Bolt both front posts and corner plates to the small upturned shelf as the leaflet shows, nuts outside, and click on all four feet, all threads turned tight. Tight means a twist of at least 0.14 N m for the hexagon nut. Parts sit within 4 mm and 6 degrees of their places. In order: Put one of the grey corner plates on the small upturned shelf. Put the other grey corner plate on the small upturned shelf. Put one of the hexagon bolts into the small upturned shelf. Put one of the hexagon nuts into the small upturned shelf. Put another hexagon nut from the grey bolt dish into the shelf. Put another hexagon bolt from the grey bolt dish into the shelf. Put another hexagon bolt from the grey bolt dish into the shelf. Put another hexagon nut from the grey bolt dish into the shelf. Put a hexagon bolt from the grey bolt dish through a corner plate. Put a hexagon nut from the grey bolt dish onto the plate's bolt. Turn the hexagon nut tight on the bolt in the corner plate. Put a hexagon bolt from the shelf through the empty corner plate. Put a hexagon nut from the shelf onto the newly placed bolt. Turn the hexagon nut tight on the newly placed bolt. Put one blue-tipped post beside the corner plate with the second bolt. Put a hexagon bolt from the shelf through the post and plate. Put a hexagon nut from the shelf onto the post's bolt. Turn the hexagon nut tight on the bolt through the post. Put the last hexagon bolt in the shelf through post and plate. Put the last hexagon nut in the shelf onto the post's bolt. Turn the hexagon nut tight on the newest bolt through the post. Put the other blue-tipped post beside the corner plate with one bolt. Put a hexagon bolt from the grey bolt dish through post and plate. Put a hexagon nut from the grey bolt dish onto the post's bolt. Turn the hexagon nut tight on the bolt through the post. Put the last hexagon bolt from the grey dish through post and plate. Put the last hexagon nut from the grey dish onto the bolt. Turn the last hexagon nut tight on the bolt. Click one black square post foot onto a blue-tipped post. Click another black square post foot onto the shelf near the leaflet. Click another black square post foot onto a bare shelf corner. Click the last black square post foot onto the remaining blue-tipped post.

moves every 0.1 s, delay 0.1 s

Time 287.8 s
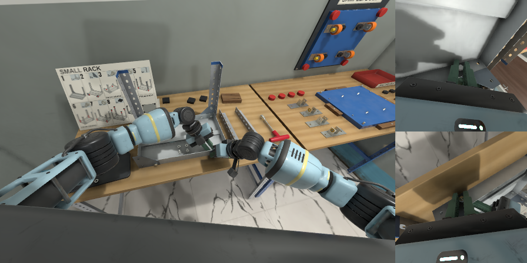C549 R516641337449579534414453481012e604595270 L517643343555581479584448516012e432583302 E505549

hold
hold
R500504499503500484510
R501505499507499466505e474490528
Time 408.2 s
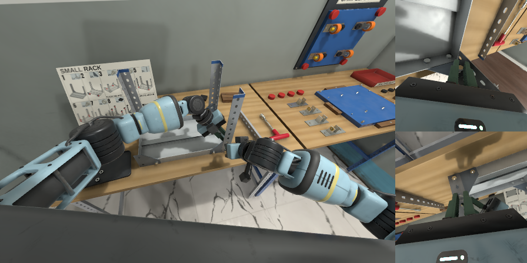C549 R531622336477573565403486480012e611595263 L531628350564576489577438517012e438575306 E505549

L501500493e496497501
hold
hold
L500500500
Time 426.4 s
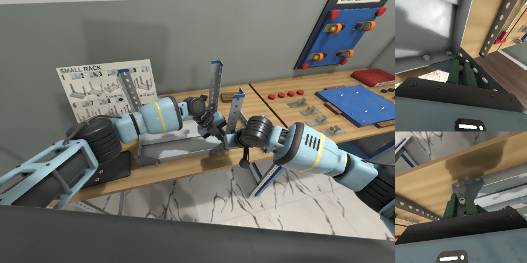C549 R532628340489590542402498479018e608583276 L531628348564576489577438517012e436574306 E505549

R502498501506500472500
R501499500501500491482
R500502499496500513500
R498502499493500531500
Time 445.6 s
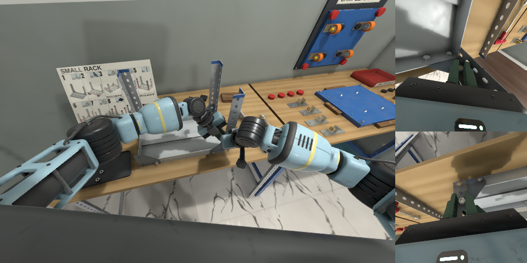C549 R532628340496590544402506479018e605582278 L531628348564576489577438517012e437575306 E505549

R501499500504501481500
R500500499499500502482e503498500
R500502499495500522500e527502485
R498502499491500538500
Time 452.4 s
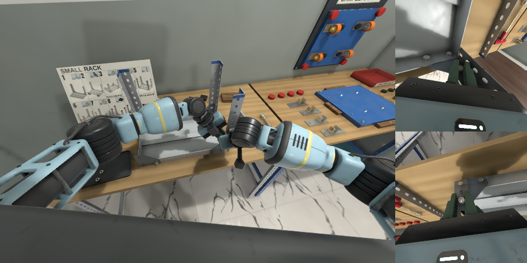C549 R532628340502589546403513480018e603582280 L531628348564576489577438517012e437575306 E505549

R501498500502501489482
R500501499497500511500
R498503499493499529500
R497503498490500543500
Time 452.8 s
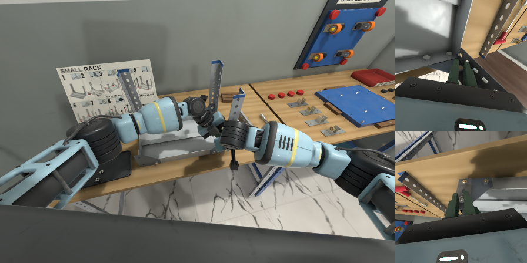C549 R532627341507588546404518480012e597580285 L531628348564576489577438517012e437575306 E505549

R496502498489500552500e546514457
R496500498489500551500
R497499498491500544500
R497499499494501529500
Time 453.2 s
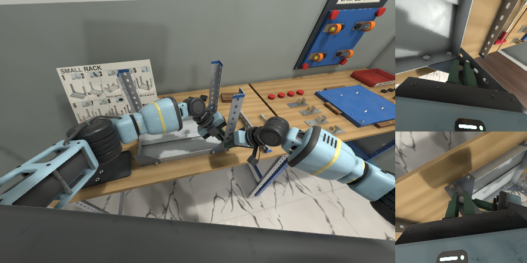C549 R530627340445577533416448482012e614585269 L531629348564576489577438517012e436575306 E505549

R498499500497501512510
R499501499501500491506
R501503500505500472500
R502502501509500457500
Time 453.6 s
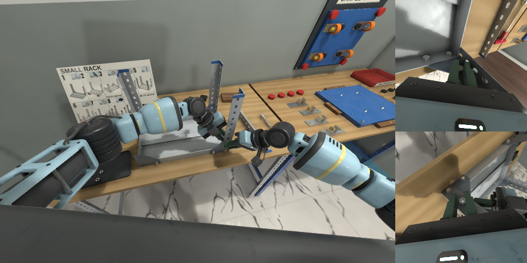C549 R530627340441574532420443483018e616588264 L531628348563577489577438517012e436575306 E505549

R504501502511500449500
R504499502511500449500
R504498502510500454500e452486538
R503498501507501469500e465490525
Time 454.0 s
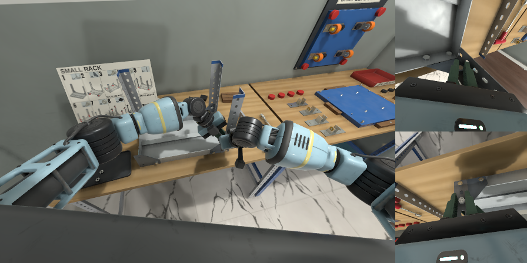C549 R531628340501589545403511480018e604581280 L531628348564576489577438517012e437575306 E505549

R502498500503501487482
R500501499497500508500
R499502499493500527500
R497503498490500543500
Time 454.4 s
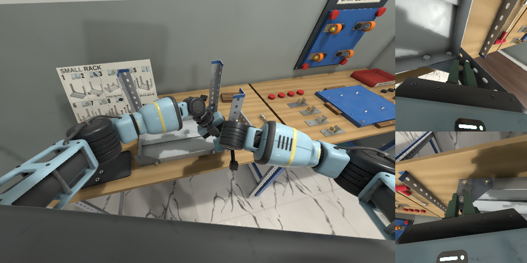C549 R532627341509588547404520481012e597579285 L531628348564576489577438517012e437575306 E505549

R496502498489499552500e547514457
R496500498489500551500 L500498500
R496499498490501546500
R497498499494501531500e509518476
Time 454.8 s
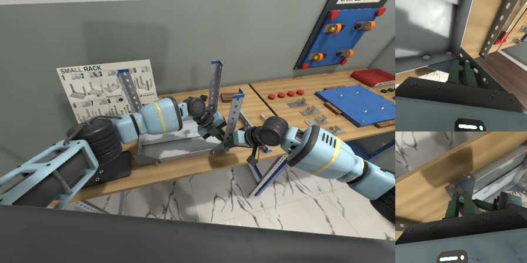C549 R530627340446578533416449482012e614584269 L531629348564576489577438517012e436575306 E505549

R499499499498501513510
R499500499501500491506
R501502500505500472500
R502502502509500458500
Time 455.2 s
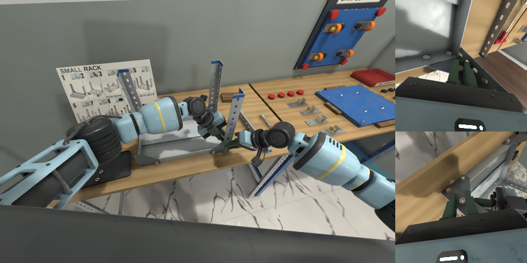C549 R530627340441574532420443483018e616588264 L531628348563577489577439517012e436575306 E505549

R504502502511500449500
R504499502511500448500
R504498502510501454500
R503498501506501469500
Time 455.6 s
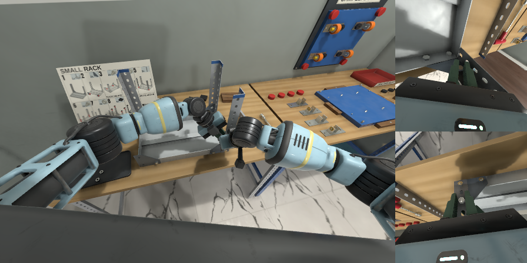C549 R531628341501589545403512480018e603582280 L531628348564576489577438517012e437575306 E505549

R501499500502500486500
R501500499
hold
hold
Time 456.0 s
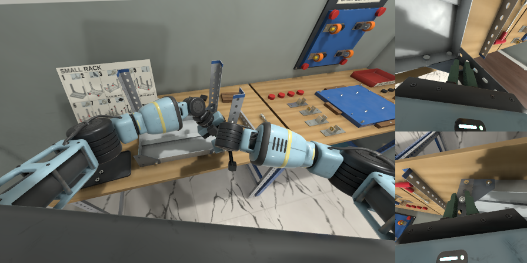C549 R532627341519585549407531481018e594580286 L531628348563577489577438517012e436575306 E505549

hold
R498501500497500517482e520501489
R497502499493500534500
R497502498490500547500
R496501498488500552500
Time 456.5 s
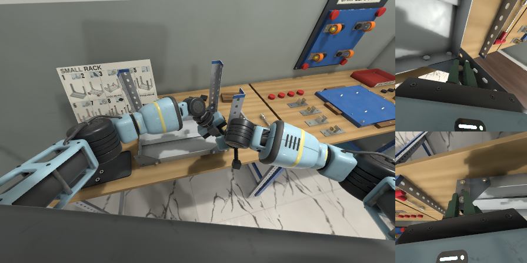C549 R532628341498590544402508480012e602581281 L531628348564576489577438517012e437575306 E505549

R496499498489500549500
R496498499492501542500
R498498500495501526500
R499499500499501508510e503501496
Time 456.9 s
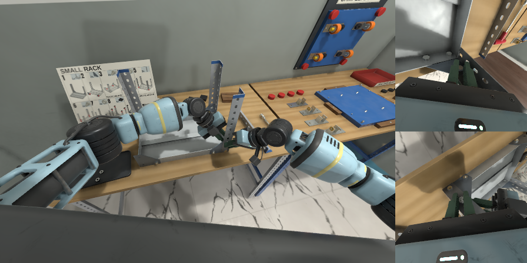C549 R530627340438572532422440484012e616588265 L531628348564576489577438517012e436575306 E505549

R500501500503500486506
R501503500506499469500
R502502501509500456500
R504501501511501448500
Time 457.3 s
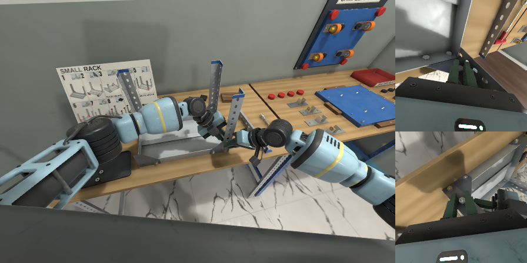C549 R530627340448579534414452482018e614586268 L531628348563577489577438517012e436575306 E505549

R504499502511501449500
R504498502509500456500e453487536
R503498501505500472500e469490522
R501499500502500491482
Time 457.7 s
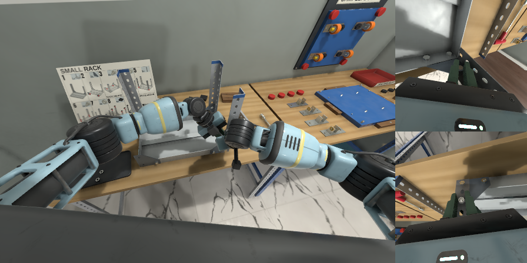C549 R532628341510588547404522480018e598580284 L531628348564576489577438517012e437575306 E505549

R500501499497500513500
R499502498493500531500
R497503497490500545500
R496502497488500552500
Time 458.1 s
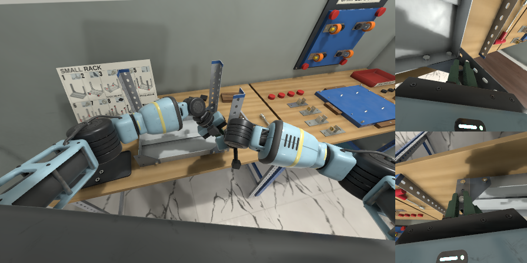C549 R532627341499589545402509480012e602581281 L531628348564576489577438517012e437575306 E505549

R496500497489500550500e534514461
R496499498490500543500
R498499498494501527500
R499499499498501510510
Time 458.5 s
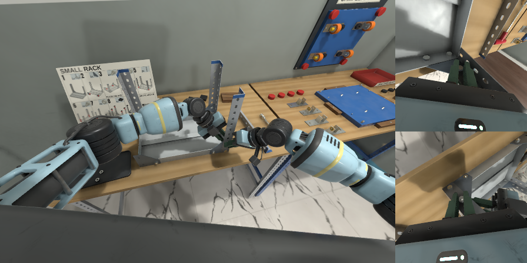C549 R530627341439572532421441483012e616587265 L531628347563577489577439517012e436575306 E505549

R499501498502500489506
R501502499505500470500
R502502501508500456500
R504501502511500448500
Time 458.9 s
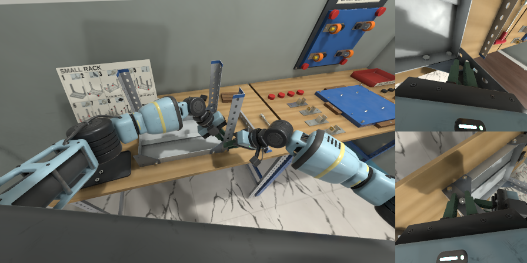C549 R530627340447578534415450482018e615585268 L531628348563577489577439517012e436574306 E505549

R504499502511500449500
R503498502510500455500
R502498501506500471500e467490523
R501499500502501489482
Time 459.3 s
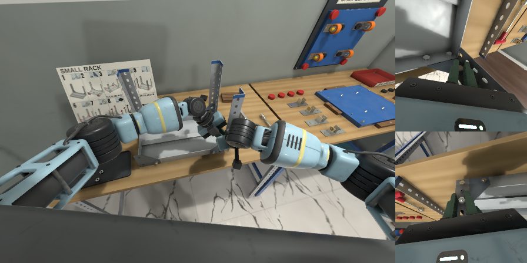C549 R532628341509588547404521480018e598580284 L531628348564576489577438517012e437575306 E505549

R501501499497501511500
R499503498493500529500
R497503498490499543500
R496502497488499552500e546515457
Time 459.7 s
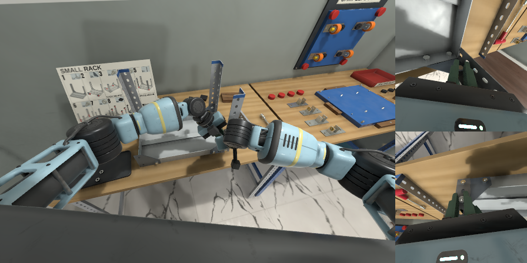C549 R532627341501589545402511480012e601580282 L531628348564576489577438517012e437575306 E505549

R496500497489500551500e537515458
R496499498490501545500e521519464
R497499499494501529500e508517477
R499499499498501511510
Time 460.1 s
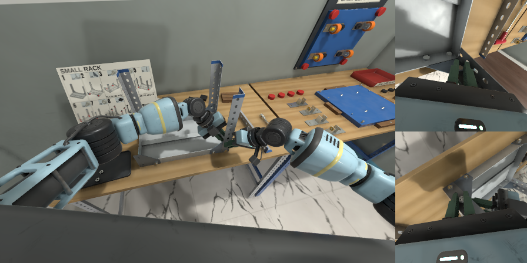C549 R530627341439573532421441483012e616587265 L531629347563577489577439517012e436575306 E505549

R499501499502500489506
R501502499505500470500
R502502501509500456500
R504502502511500448500
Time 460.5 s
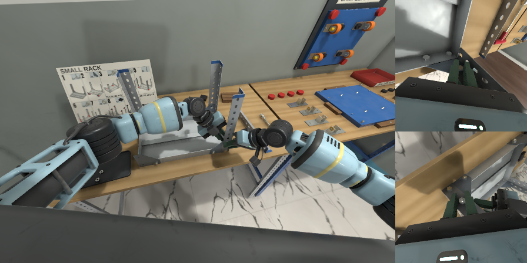C549 R530627340447578533415450482018e615586268 L531628348563577489577439517012e436575306 E505549

R504499502511500449500
R504497502510500455500
R503498501506500471500
R501499500502500489482
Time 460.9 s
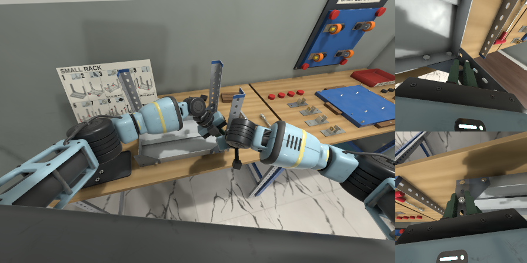C549 R532628341509588547404521480018e598580284 L531628348564576489577438517012e437575306 E505549

R500501499497500511500
R498502498493500529500e533505479
R497503498490500543500
R496502498488500552500
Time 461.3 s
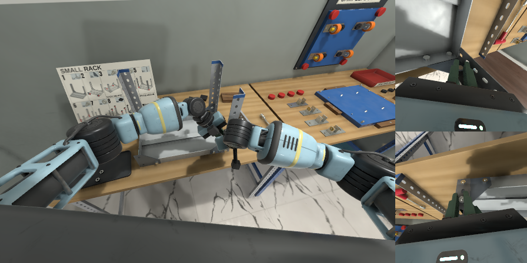C549 R532627341501589545403511480012e601581282 L531628348564576489577438517012e437575306 E505549

R496500497489500551500
R496499498491501544500
R497499499494501529500
R499499499497501512510
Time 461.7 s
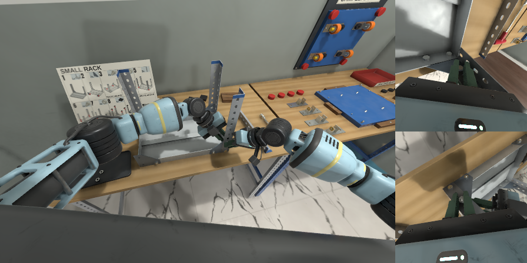C549 R530627341440573532420442483012e615588265 L531629348563577489577439517012e436575306 E505549

R500501499501500491506
R501502500505500472500
R501501501509500458500
R504501502511500449500e467480543
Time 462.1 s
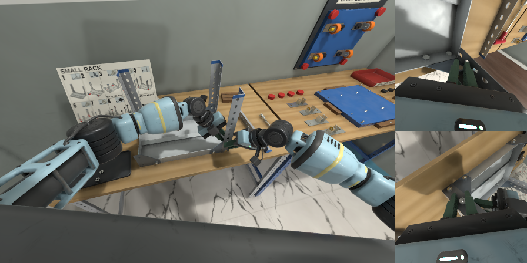C549 R530627340446578533416449483018e614587267 L531628348563577489577439517012e436575306 E505549

R505500502511500449500e457481544
R504498502510500454500e453486538
R502498501507500469500
R501499500502501487482
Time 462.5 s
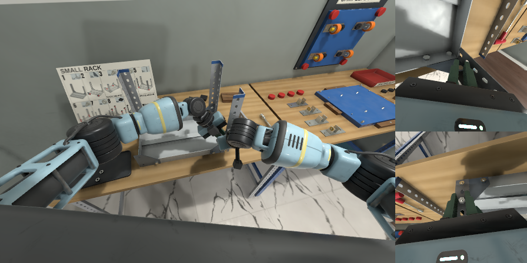C549 R532628341508588547404519480018e599579284 L531628348564576489577438517012e437575306 E505549

R501501499497501508500
R499502499494500527500
R497503498491499542500
R496502497488499552500e547514457
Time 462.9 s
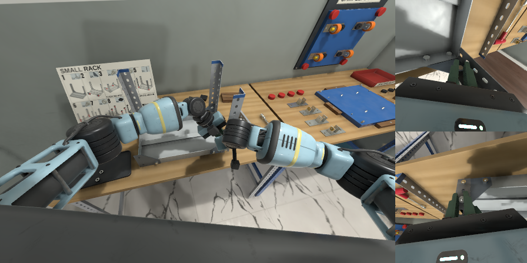C549 R532627341502589545403512480012e601580282 L531628348564576489577438517012e437575306 E505549

R496500497489500551500e538514459
R496499498490501545500e523516465
R497499499493501531500e511513477
R499499499497501514510
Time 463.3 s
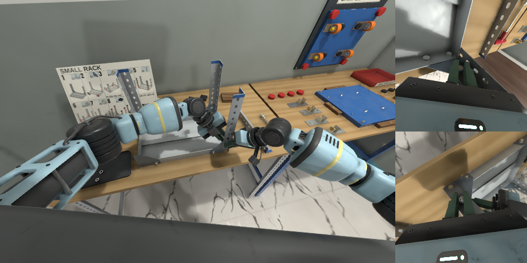C549 R530627340441574532419443483012e616586266 L531628347563577489577439517012e436575306 E505549

R499501499501500493506
R501502499505500474500
R502502501509500459500
R503502501510500449500
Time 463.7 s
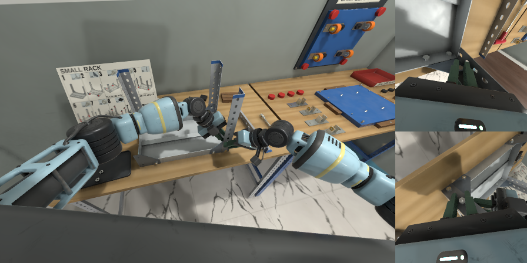C549 R530627340445577533417447483018e615586267 L531628348563577489577438517012e436575306 E505549

R504499502511500448500
R504498502510500453500
R503498501507501467500e463490526
R501499500503501485500
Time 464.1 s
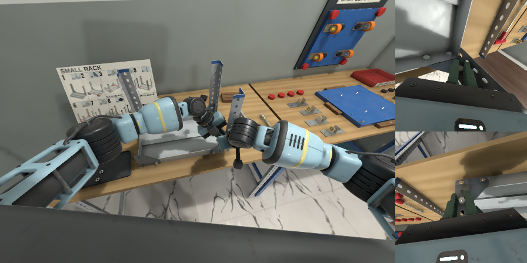C549 R532628341507588546404518480018e599580283 L531628348564576489577438517012e437575306 E505549

R501500500
hold
hold
R499501500499499502482
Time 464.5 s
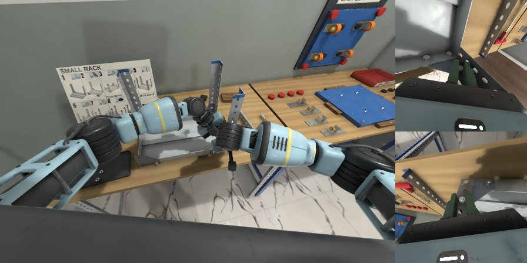C549 R532627341519585549407531482018e594578287 L531628348563577489577438517012e436575306 E505549

R498501499497499516500
R498502499493500533500
R497502498490500546500
R496501497488500552500e544514457
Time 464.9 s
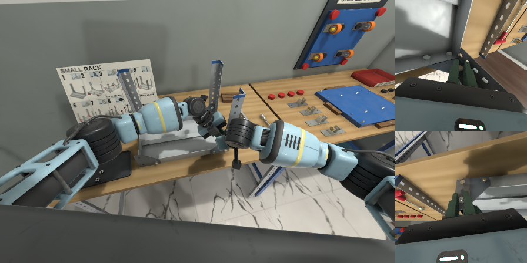C549 R532628341497590544402507480012e602580281 L531628348564576489577438517012e437575306 E505549

R496499497489500550500
R496498498491501542500
R498499499495501525500e506517481
R499500499499501506510
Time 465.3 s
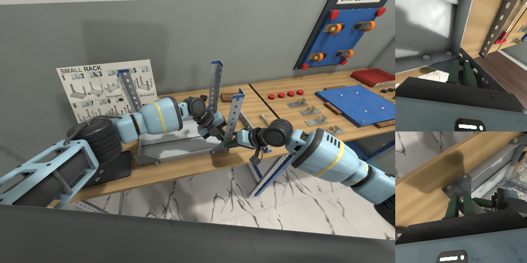C549 R530627341438571532422439484012e616587265 L531628348564576489577438517012e436575306 E505549

R500501499503500484506
R501501500506499467500
R502502501509500454500
R504502502511501448500
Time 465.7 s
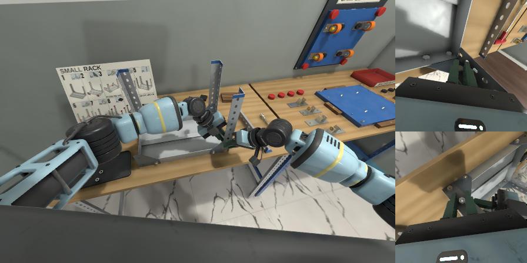C549 R530627340450579534414453481018e614586268 L531628348563577489577439517012e436574306 E505549

R504499502511501450500
R504498501509500457500
R503498500505500474500
R501500500501500493482
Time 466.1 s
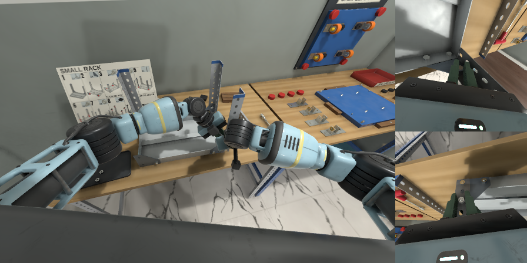C549 R532627341511587547405523480018e597580284 L531628348564576489577438517012e437574306 E505549

R500502500496500515500e517500491
R498503499493500532500
R497502498490500545500
R496501497488500552500
